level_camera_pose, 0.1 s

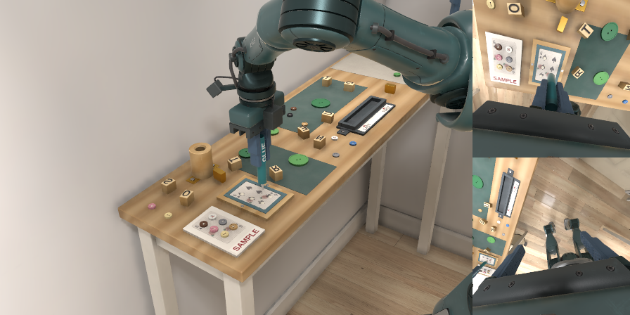R 477 330 1034, 0 100 0, 100 0 2, 110. L 14 531 846, 1 100 0, 63 -1 78, 17. Base. Camera 1508, -3 53 85, 100 6 0
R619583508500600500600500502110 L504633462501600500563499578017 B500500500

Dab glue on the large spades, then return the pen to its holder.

R619583509 L502635463501600500563499578011
